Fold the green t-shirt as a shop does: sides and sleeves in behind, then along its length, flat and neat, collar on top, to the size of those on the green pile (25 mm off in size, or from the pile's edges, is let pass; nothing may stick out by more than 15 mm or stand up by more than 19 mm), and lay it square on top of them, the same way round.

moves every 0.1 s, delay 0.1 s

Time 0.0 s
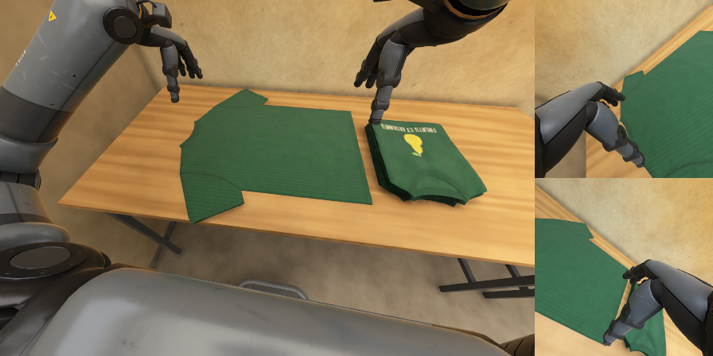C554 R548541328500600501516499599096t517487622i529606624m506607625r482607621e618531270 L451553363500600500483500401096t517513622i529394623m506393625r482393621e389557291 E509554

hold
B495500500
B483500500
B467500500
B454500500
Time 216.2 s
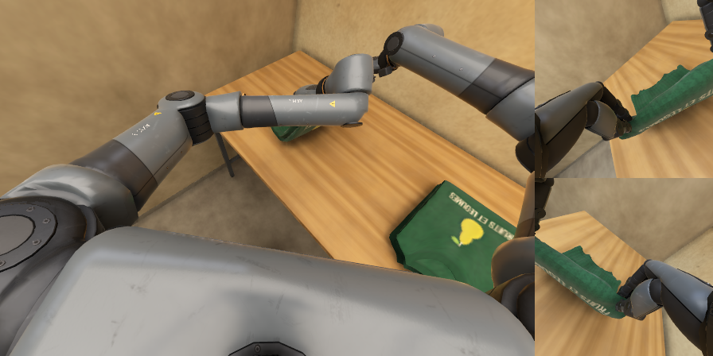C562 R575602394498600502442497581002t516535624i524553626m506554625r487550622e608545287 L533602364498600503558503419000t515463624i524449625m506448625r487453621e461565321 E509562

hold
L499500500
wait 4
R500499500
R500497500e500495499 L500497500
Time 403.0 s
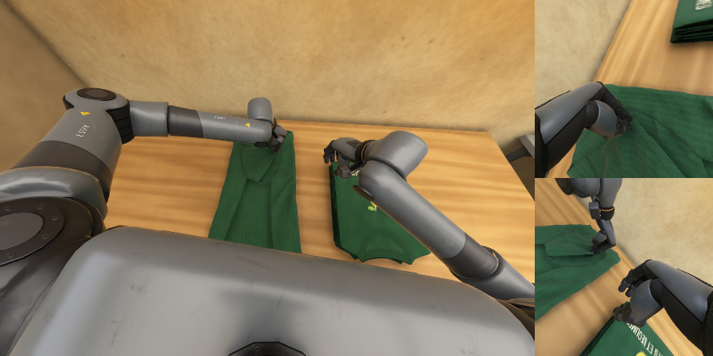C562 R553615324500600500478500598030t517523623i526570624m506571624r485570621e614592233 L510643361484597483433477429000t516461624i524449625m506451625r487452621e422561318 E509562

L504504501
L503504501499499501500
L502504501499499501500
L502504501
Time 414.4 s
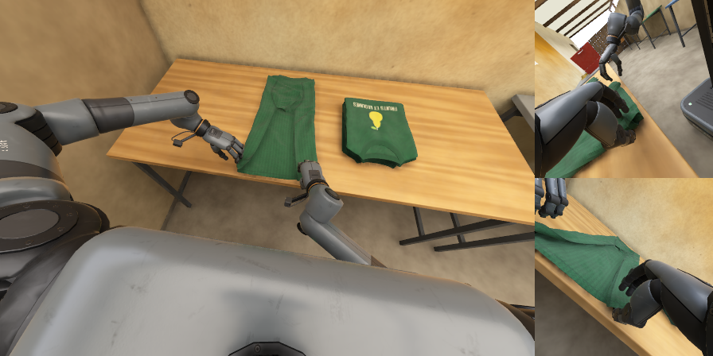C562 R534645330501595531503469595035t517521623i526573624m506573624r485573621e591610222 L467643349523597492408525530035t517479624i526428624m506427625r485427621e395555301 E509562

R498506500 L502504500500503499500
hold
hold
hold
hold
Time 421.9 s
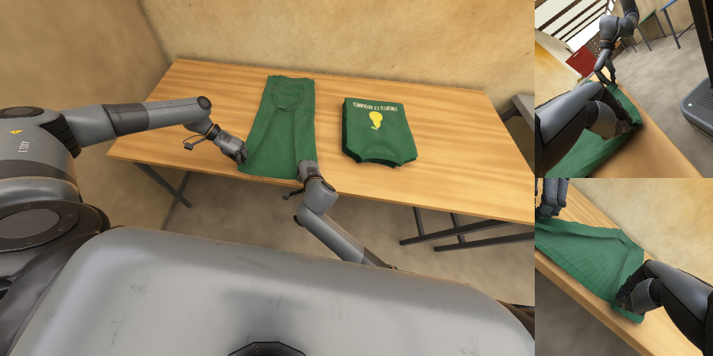C562 R535649333501597524504476597000t516542623i524553625m506551624r487552621e589611227 L474647348523597491409524534000t513462624i523454624m506448626r487453621e399559304 E509562

R500498499t500501500i500499500m500501501r500502500 L500498499
R500496498501500500500t500491501i501508501m500509501r499509500 L501496499500500501500e500493502
R499495497t500481501i502517501m500520502r499516500 L502494499501500502500
R499496496t500479500i502519501m500515500r498518500 L503493498501501502500
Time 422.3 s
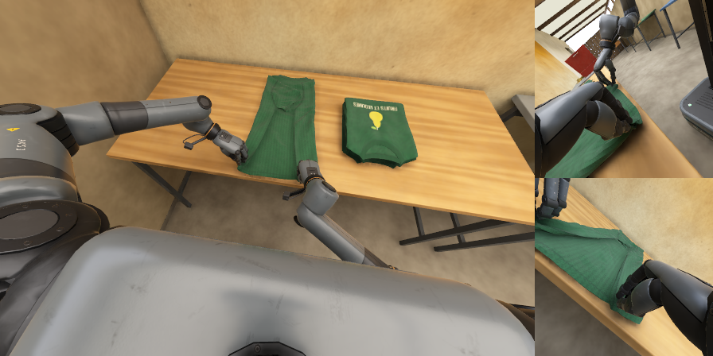C562 R535648333501597525504475597002t516538624i524557625m506557625r487557621e589611226 L474646348522597492409523534000t513462624i523454624m506448626r487453621e399558304 E509562

R500497496i501513499m500512499 L503493497500501502500
R500497497501500500500 L503493498500500502500
R500498498t501498500 L503494499
R500499498t501500500 L503494499501501501500
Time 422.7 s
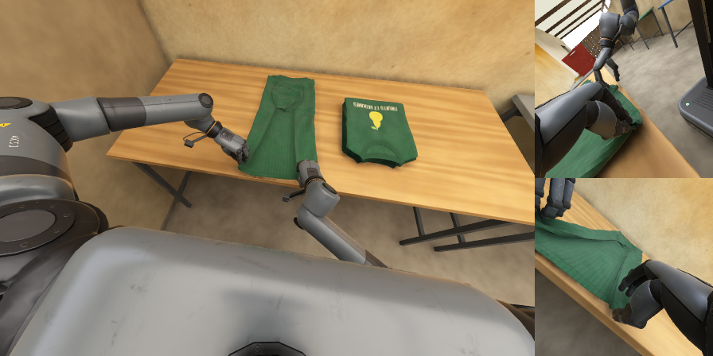C562 R534647331501597526504474597035t516520623i526573625m506572625r485572621e589611225 L476643347519598492409520535000t513462624i523454624m506448626r487453621e399555304 E509562

R500500498501500500500 L503495498501501502500
Ri500499500 L504495498
R500502498502500500500e503498499 L504495498500501502500
R500503498e503498498 L504495498501501502500
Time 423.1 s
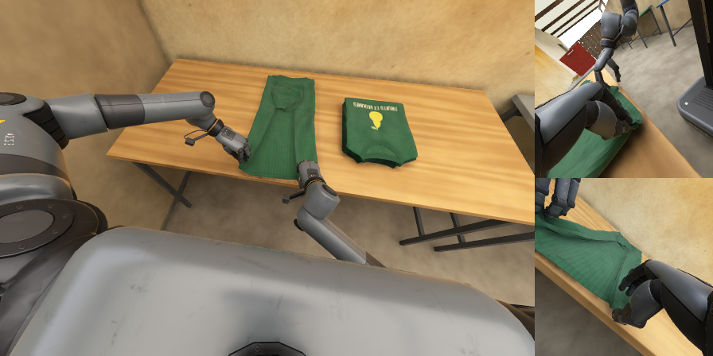C562 R534646331501596527504473596035t517521623i526573625m506573625r485573621e589611224 L477641346517598493409518536000t513462624i523454624m506448626r487453621e398553304 E509562

R500504498502500500500 L505495497
R500505498 L505496497501500501500
R500506498501500500500 L505496498501501502500
R500507499502500500500 L505496498
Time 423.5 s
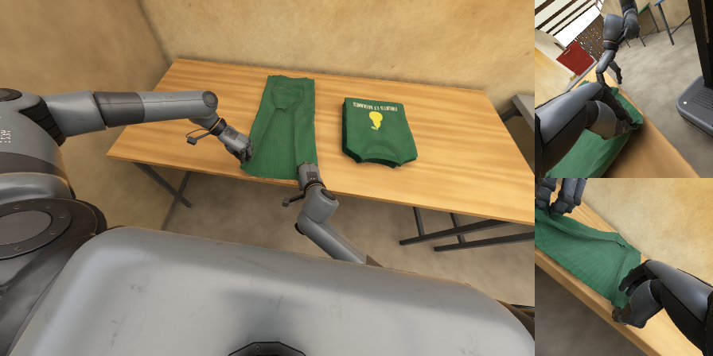C562 R534649330501596529504471595035t517521623i526572625m506573625r485573621e590611223 L479639345514599494408515537000t513462624i523454624m506448626r487453621e398552305 E509562

R501506500 L505497498500500501500
L502498499500500501500
R500500500
hold
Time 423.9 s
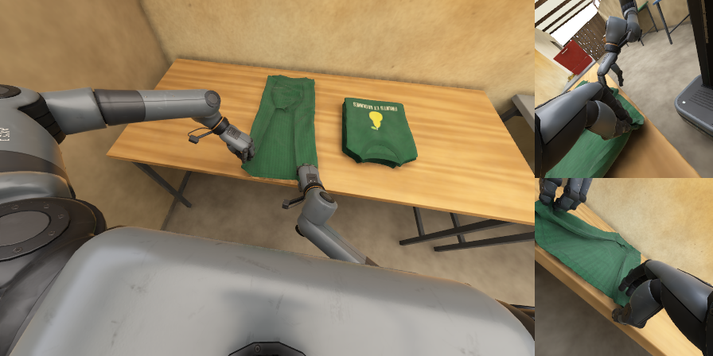C562 R534651330501595531504469595035t517521623i526572625m506573625r485573621e589611221 L480638345512599495408514538000t513462624i523454624m506448626r487453621e399551305 E509562

hold
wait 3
R500500501
hold
hold
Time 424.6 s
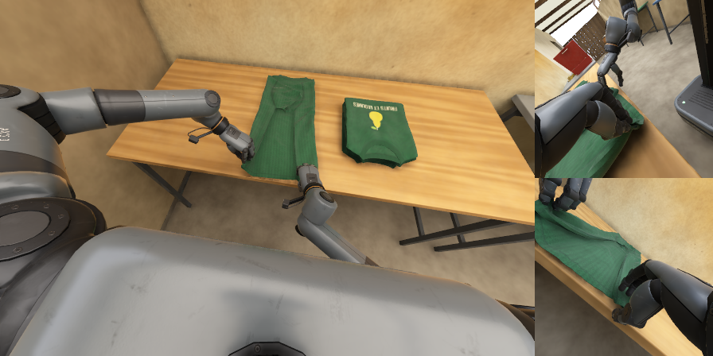C562 R534651330501595531504469595035t517521623i526572625m506573625r485573621e589611222 L480638345513599495408514538000t513462624i523454624m506448626r487453621e399551305 E509562

hold
L505502498502500504500
L509504496503500508500
L510504495504500509500
L510504495504500509500
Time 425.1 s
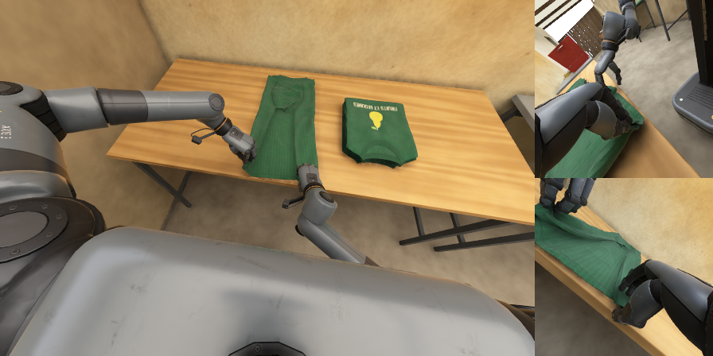C562 R534651330501595531504469595035t517521623i526572625m506573625r485573621e589611222 L482639344507600497408507538000t513462624i523454624m506448626r487453621e400550307 E509562

L508505496504500509500
L507505497504500509500e509492508
L506505497503500507500e511493509
L505505498503500506500e509496507
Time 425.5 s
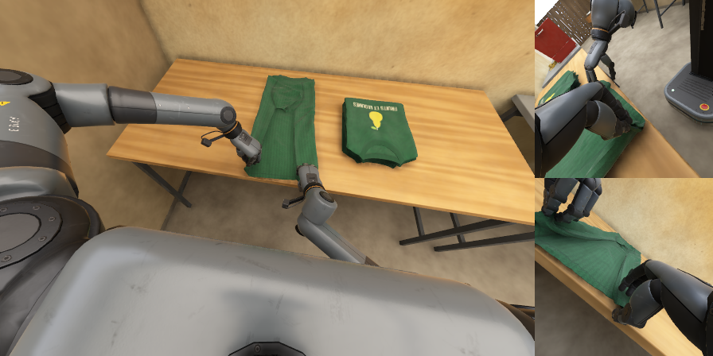C562 R534651330501595531504469595035t517521623i526572625m506573625r485573621e589611222 L485641342493600503408492538000t513462624i523454623m506448626r487453621e404547310 E509562

L504505498502500505500
L504505498502500505500
L504506498503500505500
L504506498503500505500
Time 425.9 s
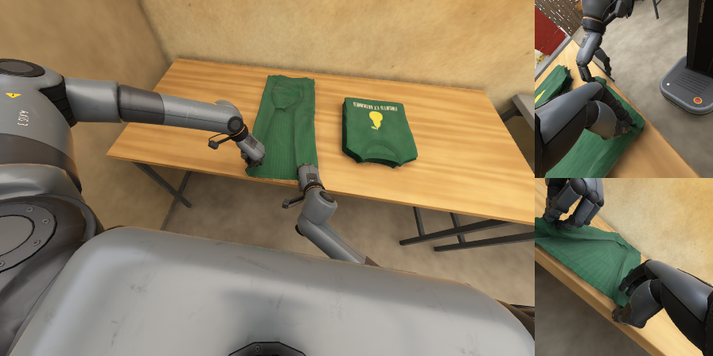C562 R534650330501595531504469595035t517521623i526572625m506573625r485573621e589611222 L487643342484599506409483537000t513462624i523454623m506448626r487453621e408546313 E509562

L503506499502500505500
L502506499502500505500
L501504499
hold
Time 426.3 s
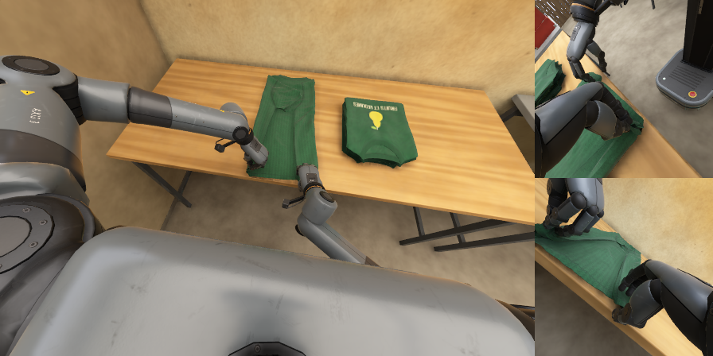C562 R534650330501595531504469595035t517521623i526572625m506573625r485573621e589611222 L488646341477597510410475537000t513461623i523454623m506448626r487453621e411546315 E509562

hold
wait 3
Lt509464481i499517491m500513493r500498500
Lt506484493i500500499m500499497r499488501
L500500500500501501500t504509500i502483502m500487500r498479501
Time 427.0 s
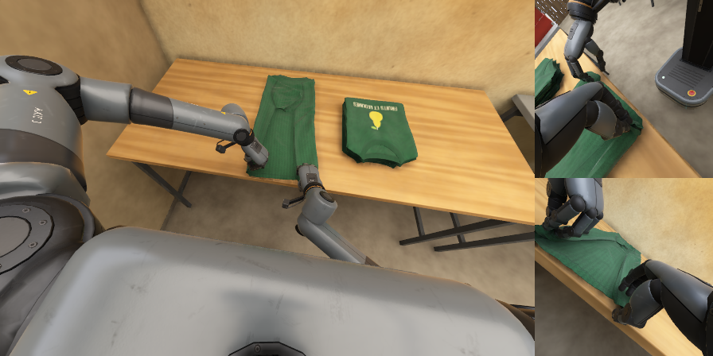C562 R534650330501595531504469595035t517521623i526572625m506573625r485573621e589611222 L488646341476597510411474537000t513461623i523454623m506448626r487452621e411546315 E509562

Lt503519500i502475501m500484499r498476501
Lt503523501i502476500m500484499r499486499
Lt501514500i501486499
L501499500t500504500i500496500
